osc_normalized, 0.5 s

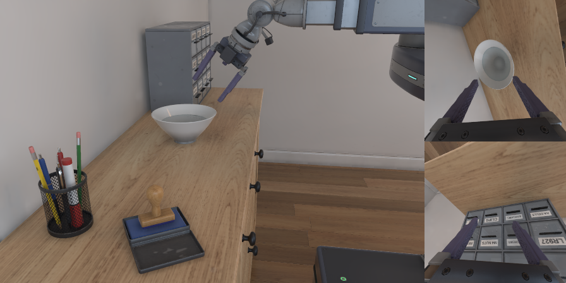R 651 -400 168, 53 -21 -82, 36 93 0, 80. L 656 77 171, 57 -15 -81, -78 20 -59, 80. Camera 485 1051 398, 16 -92 -36, -99 -16 -1

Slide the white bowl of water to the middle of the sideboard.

done
